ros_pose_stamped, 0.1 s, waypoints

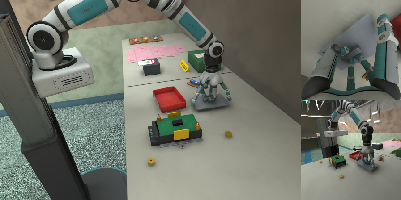R 663 -220 36, 0 0 -100, 35 94 0, 12, tips 0 -14 146, 94 -31 144, 8 12 146, -8 12 146, -90 -29 144. Base. Camera 63 -825 555, 36 77 -52, 88 -47 -9
pose: {position: {x: 0.6634, y: -0.2198, z: 0.0361}, orientation: {x: 0.175, y: 0.985, z: 0.000, w: 0.001}}
gripper: {position: 0.0124}
thumb: {thumb_x: 0.0000, thumb_y: -0.0140, thumb_z: 0.1462}
index: {index_x: 0.0936, index_y: -0.0305, index_z: 0.1437}
middle: {middle_x: 0.0080, middle_y: 0.0119, middle_z: 0.1461}
ring: {ring_x: -0.0077, ring_y: 0.0120, ring_z: 0.1460}
little: {little_x: -0.0899, little_y: -0.0294, little_z: 0.1444}
base: {forward: 0.0000, left: 0.0000, turn_left: 0.000}

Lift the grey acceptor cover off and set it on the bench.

pose: {position: {x: 0.6635, y: -0.2201, z: 0.0237}, orientation: {x: 0.172, y: 0.985, z: 0.000, w: 0.003}}
gripper: {position: 0.0000}
thumb: {thumb_x: 0.0000, thumb_y: 0.0063, thumb_z: 0.1324}
index: {index_x: 0.0935, index_y: -0.0306, index_z: 0.1437}
middle: {middle_x: 0.0002, middle_y: -0.0053, middle_z: 0.1351}
ring: {ring_x: -0.0017, ring_y: -0.0060, ring_z: 0.1350}
little: {little_x: -0.0896, little_y: -0.0293, little_z: 0.1446}
base: {forward: -0.0002, left: 0.0008, turn_left: 0.000}
